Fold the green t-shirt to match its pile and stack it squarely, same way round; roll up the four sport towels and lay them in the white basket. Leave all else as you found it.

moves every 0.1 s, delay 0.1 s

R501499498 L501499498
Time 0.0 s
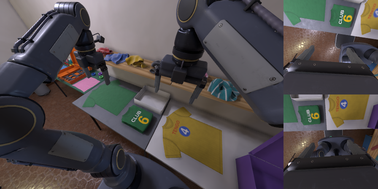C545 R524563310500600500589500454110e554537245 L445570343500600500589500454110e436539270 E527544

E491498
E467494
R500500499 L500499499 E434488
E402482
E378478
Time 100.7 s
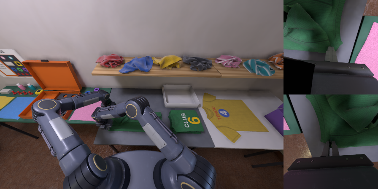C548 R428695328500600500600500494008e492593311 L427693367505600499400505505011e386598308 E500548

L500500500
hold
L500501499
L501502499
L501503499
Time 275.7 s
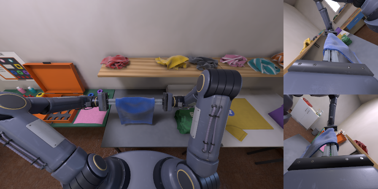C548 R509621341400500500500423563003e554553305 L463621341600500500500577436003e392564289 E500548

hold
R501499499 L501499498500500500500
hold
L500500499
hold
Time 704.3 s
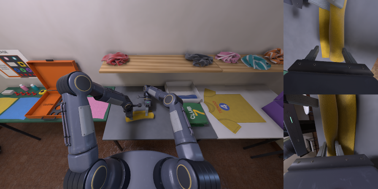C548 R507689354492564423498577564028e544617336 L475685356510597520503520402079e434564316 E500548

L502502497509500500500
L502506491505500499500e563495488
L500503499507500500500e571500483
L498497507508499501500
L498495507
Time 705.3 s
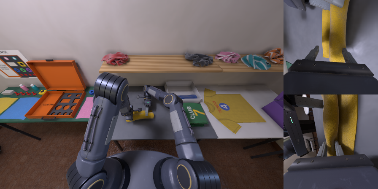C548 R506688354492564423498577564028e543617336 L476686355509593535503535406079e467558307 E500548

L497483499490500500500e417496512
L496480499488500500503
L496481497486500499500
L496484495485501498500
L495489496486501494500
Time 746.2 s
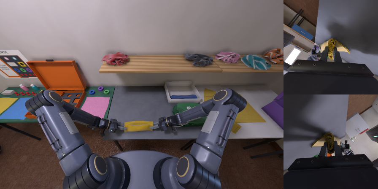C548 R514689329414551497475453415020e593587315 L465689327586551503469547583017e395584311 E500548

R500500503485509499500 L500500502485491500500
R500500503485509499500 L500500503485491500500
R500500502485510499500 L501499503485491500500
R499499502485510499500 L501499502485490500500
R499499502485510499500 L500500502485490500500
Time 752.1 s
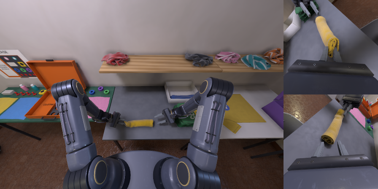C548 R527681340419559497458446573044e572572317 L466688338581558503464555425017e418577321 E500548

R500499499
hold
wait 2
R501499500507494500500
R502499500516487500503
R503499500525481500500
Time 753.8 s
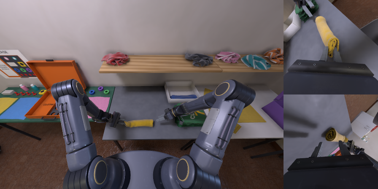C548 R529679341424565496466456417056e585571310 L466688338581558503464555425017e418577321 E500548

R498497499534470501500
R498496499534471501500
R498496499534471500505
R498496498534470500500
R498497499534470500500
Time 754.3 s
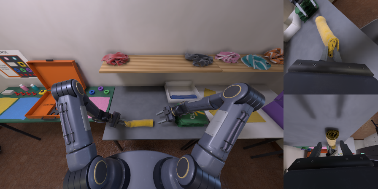C548 R528678341426567496519516403061e592572306 L466688338581558503464555425017e418577321 E500548

R498497499533469500500
R497496499532468499504
R497497499531469499500
R496497499532468499500e510505495
R496497499532468499500
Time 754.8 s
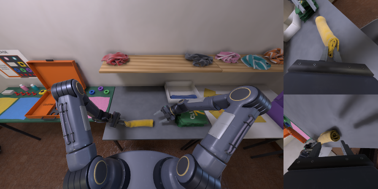C548 R526676341429570495565562456065e596574303 L466688338581558503464555425017e418577321 E500548

R495496499531469499503
R494496499531468499500
R494496499531467498503
R493497498528466495500
R492497498526465492503
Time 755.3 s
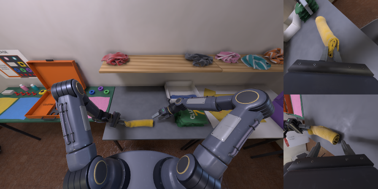C548 R523675341436576495570561537071e598574302 L465688338581559503463554425017e418577321 E500548

R489496498524464490500
R487496498524464490500
R484497499525464490500
R482498499524465489503
R479502497520467483500
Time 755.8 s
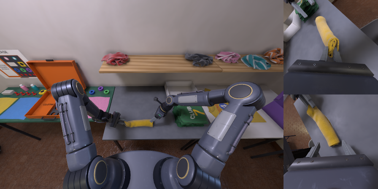C548 R515673340456590496530519593077e586567306 L466688338581559503463554425017e418577321 E500548

R477505495517472477500e438477513
R477505494514478478500
R481505494510485482500
R489504496505492489500
hold
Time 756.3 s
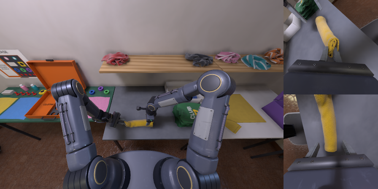C548 R506676338487599506497494600077e561559310 L466688338581558503464555425017e418577321 E500548

hold
hold
R500505499
R500511499
R500518500501500500500
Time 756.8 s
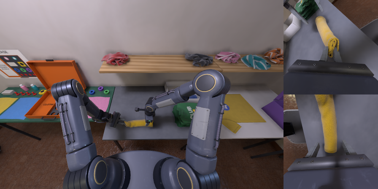C548 R505679338489599506496494600077e556560312 L466688338581558503464555425017e418577321 E500548

R500523501
R500525500
R500524500
R500519500
R501514500
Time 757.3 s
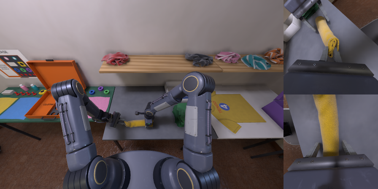C548 R505692339489599507496493600077e549566318 L466688338581558503464555425017e418577321 E500548

R501507500
hold
hold
R500499499500500500483
hold
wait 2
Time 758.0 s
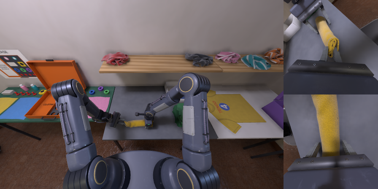C548 R505694339489599507496493600077e548567319 L466688338581558503464555425017e418577321 E500548

hold
hold
R501499499500500500490
R501499499500500500490
R501500499500501500496
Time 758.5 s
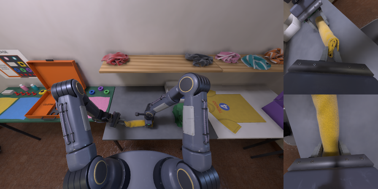C548 R505693339489599507496493600050e548567319 L466688338581558503464555425017e418577321 E500548

R500500499
hold
hold
R501499499501500500490
R501499499501500500490
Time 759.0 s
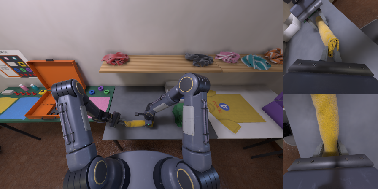C548 R505694339489599507497493600046e548567319 L466688338581558503464555425017e418577321 E500548

R501500499500499500497
hold
hold
R500499499
hold
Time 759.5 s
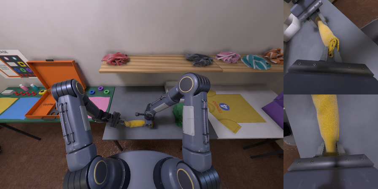C548 R505693339489599507496493600035e548567319 L466688338581558503464555425017e418577321 E500548

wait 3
L501499500500500501514
L501500500500500501519
hold
hold
L501499499
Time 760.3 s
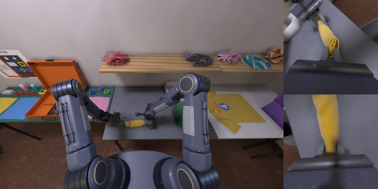C548 R505693339489599507496493600035e548567319 L466688338581559503463554425022e418576321 E500548

hold
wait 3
L500499499
L496499499
L492498499
L490497499
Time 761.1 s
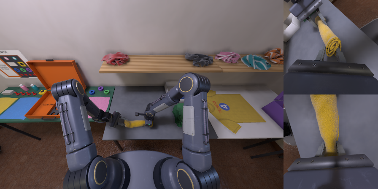C548 R505693339489599507496493600035e548567319 L465688338581559503463554424036e418576321 E500548

L488496499
L486495498
L484494498499500500504
L484492499
L485490499500500500509
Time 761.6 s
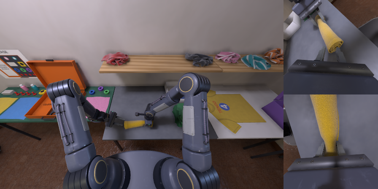C548 R505693339489599507496493600035e548567319 L458686338581559503463554424036e416575319 E500548

L488490498
L491490498
L496493499
hold
hold
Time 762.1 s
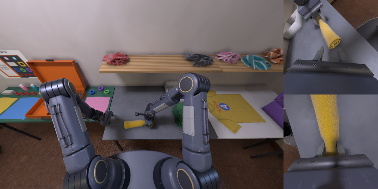C548 R505693339489599507496493600035e548567319 L452681338581559503463554424045e414571316 E500548

L500500499
hold
L500499499504503500500
L500499500511509501500
L499499500520515502500
L499498499529522503500
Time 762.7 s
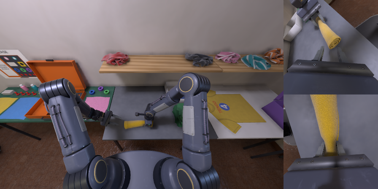C548 R505693339489599507496493600035e548567319 L452681338580559502459559431045e414571315 E500548

L499498499534527503503
L499498499535528503500
L499498500536527503504
L499497499536527503500
L499497499536528504500
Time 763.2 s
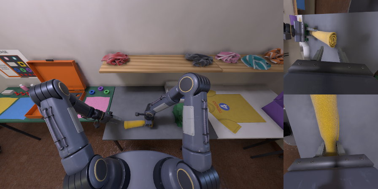C548 R505693339489599507496493600035e548567319 L451681338578562502438578508049e408570310 E500548

L500498500536528504500
L501497500535529503505
L501497499533529502500
L501497499534530503500
L502497499534529503500
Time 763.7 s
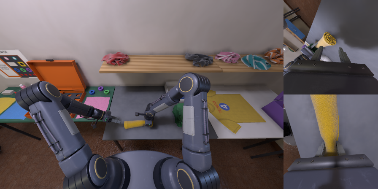C548 R505693339489599507496493600035e548567319 L451679338576565502456549575054e403569307 E500548

L502496499534529502505
L502496499534530502500
L502496499533529503500
L503496499533530503500
L503496499534531503504
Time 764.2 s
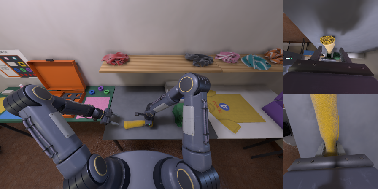C548 R505693339489599507496493600035e548567319 L452678338574567503512483598059e397569301 E500548

L503497499532531503500
L504497499532531504500
L504496499532531504500
L504496499531531505504e492502493
L505497499532532505500
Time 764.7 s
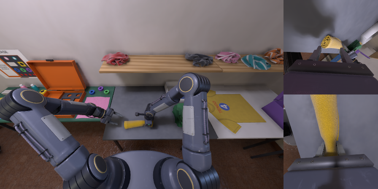C548 R505693339489599507496493600035e548567319 L453676338572570502557441557063e394570298 E500548

L506497500531532505500
L507496500530532505500
L508496499528533506505
L508497498526535509500
L510497499524536511500
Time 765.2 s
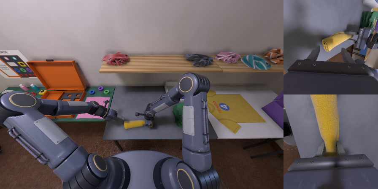C548 R505694339489599507496493600035e548567319 L456675338565576501574437476072e391570295 E500548

L513496499523536512500
L515496499523536513505
L517497500523535513500
L520500500521535516500e531486513
L524504498517532523500e545485519
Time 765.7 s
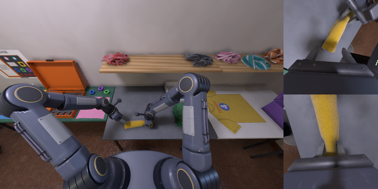C548 R505694339489599507496493600035e548567319 L464674338544590500538481409077e404562300 E500548

L525506497513526525500e555485521
L522506496509518522500e557487517
L515504496506511515500e544491511
L507502497503505507500e522496505
L501500499e505500501
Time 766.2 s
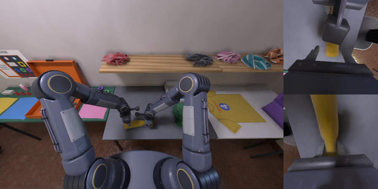C548 R505694339489599507496493600034e547567319 L474677337511599507504507400077e427556307 E500548

Le500501501
hold
L501502499
L500508498
L500515498
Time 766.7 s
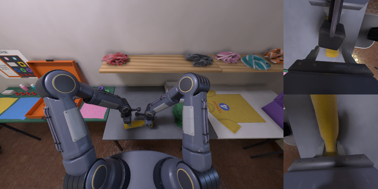C548 R505694339489599507496493600034e548567319 L474678337510599507503507400077e428557309 E500548

L501521498
L501524499
L501525499
L500522498
L500517498
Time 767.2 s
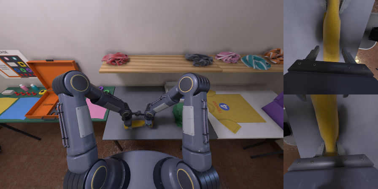C548 R505694339489599507496493600035e548567319 L475690336510599507504507400077e436563316 E500548

L500510499500499500500
hold
hold
L500499499500500500484
hold
hold
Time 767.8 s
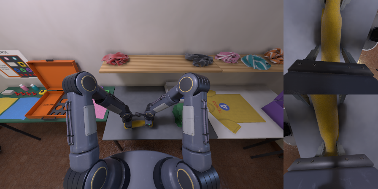C548 R505694339489599507496493600034e548567319 L474694336510599507504507400077e438565318 E500548

hold
hold
hold
L500500499500500500490
L500500499500500500490
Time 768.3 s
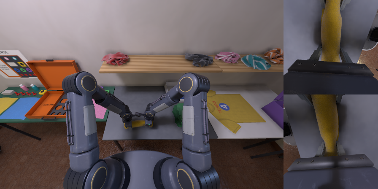C548 R505694339489599507496493600034e548567319 L474694336510599507504507400054e437565318 E500548

L500500499500500500496
hold
L501499499501500500497
hold
L500500499
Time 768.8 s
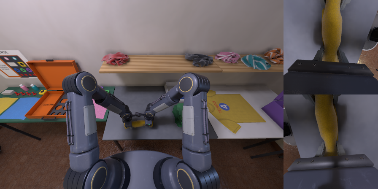C548 R505694339489599507496493600034e548567319 L475694336510599507504507400044e438565318 E500548

hold
L500500499500500500490
L500499499
hold
hold
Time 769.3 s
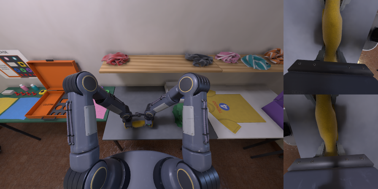C548 R505694339489599507496493600034e548567319 L475694336510599508504507400035e438565318 E500548

hold
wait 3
R500491500 L500491501
R500481501501501500500 L499482502
R500471501502501500500 L499471504502500500500
R500465502502500499500 L500464505
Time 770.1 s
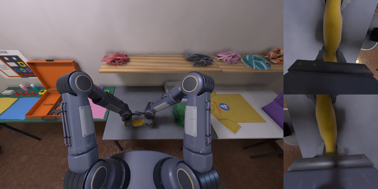C548 R505686339489599508497491600034e551563315 L474686337510599509504508400035e433561313 E500548

R500462504503500499500 L501462507503500501500
R501462506504500500500 L501462509504500501500
R503464507506499501500 L502464509506500500500
R504465508507499501500 L504465511507499500500
R507465510508499500500 L507465512508499501500
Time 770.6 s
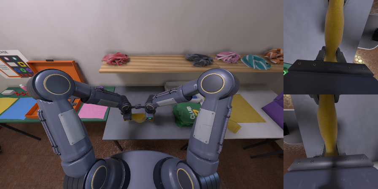C548 R506668343489598516496484599034e557554306 L475669342510598516504516401035e428553303 E500548

R509465512508498500500 L510465513508499501500
R512466514508498500500 L512466514508499501500
R514466516508499501500 L514466515508499500500
R516466517508499501500 L516466516508499500500
R518467518508499500500 L518467516508498501500e505496494
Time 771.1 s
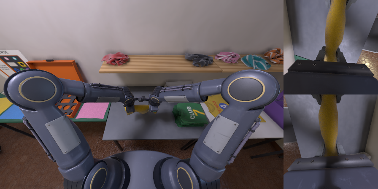C548 R513648352487594531494468594034e566546290 L482648351508594532506532405035e429545292 E500548

R520468519508499500500 L521468517508498501500
R522468521508499501500 L523468519509499501500
R524468523508499501500 L525469519509499500500
R524471523508499501500 L524471519508499500500
R521476520507499500500 L521476516506499501500
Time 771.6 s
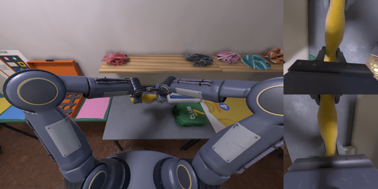C548 R525631364485588545492454588034e573543280 L494631362506588546509546412035e435544292 E500548

R515483514505499500500 L515484511505499501500
R507490507 L508491506
hold
hold
hold
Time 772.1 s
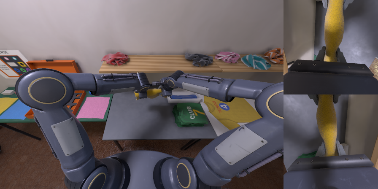C548 R529626368485586548491450586034e575543278 L499627365505586550509550414035e438544293 E500548

hold
hold
hold
R499500499
hold
hold
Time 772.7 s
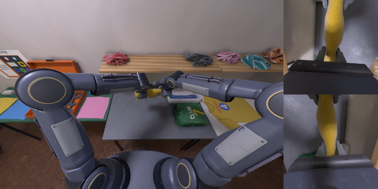C548 R529626368485586548492450586034e575543278 L498627365505586550509550414035e438544293 E500548

hold
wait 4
B500497500
B502490498
B504479496
B506467494
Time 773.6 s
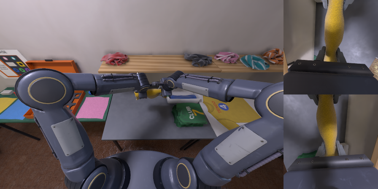C548 R529626368485586548491450586034e575543278 L499627365505586550509550414035e438544293 E500548

B508457493
B509449492
B510443491
R500499498 B511438489
B511436489
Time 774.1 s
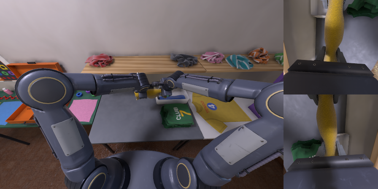C548 R529627368485586548492450586034e574543278 L498627365505586550509550414035e438544293 E500548

B511434489
B511436489
B511440489
B510444490
B508453492
